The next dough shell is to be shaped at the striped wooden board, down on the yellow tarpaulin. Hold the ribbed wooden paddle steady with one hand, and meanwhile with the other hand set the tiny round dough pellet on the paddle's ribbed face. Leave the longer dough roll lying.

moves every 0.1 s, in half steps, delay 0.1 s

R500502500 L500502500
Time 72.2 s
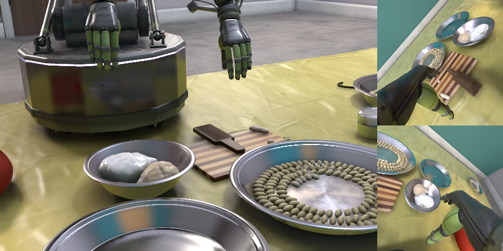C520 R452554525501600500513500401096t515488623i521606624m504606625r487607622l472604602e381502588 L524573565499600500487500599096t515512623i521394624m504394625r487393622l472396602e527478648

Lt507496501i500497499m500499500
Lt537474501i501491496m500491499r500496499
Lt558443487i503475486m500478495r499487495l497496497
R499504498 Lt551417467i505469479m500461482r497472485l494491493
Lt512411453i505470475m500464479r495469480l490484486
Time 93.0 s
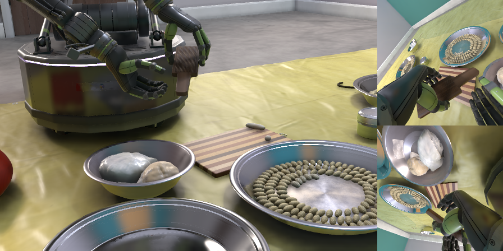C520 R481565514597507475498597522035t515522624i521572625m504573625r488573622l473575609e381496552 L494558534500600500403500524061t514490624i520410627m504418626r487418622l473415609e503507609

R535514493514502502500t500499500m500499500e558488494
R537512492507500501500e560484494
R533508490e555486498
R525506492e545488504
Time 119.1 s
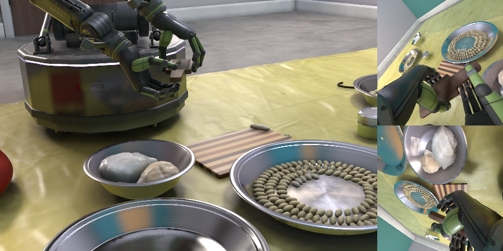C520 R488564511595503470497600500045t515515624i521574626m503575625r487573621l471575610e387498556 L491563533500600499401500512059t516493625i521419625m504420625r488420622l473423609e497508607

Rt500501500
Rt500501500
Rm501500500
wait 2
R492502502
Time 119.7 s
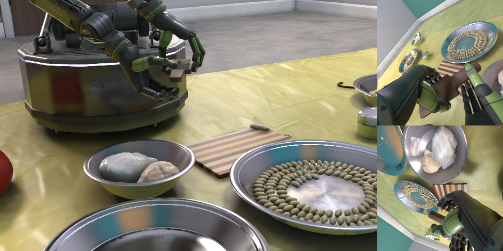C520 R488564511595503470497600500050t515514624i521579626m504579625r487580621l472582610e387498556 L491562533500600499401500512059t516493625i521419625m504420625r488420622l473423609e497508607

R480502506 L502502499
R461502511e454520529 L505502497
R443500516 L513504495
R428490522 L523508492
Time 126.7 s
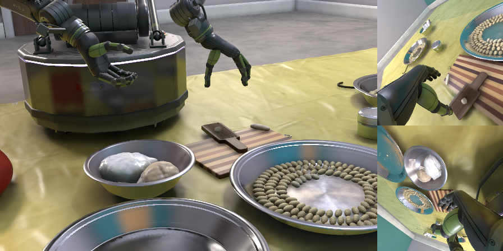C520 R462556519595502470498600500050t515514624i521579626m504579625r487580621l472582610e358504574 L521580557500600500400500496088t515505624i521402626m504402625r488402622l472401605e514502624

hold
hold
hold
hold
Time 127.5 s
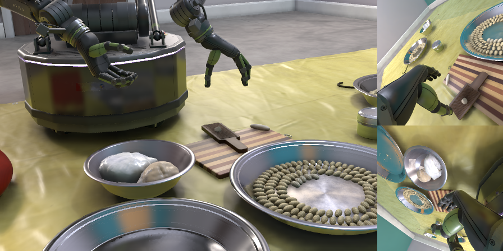C520 R462556519595502470498600500050t515514624i521579626m504579625r487580621l472582610e359504574 L521580557500600500400500496088t515505624i521402626m504402625r488402622l472401605e514502624

done
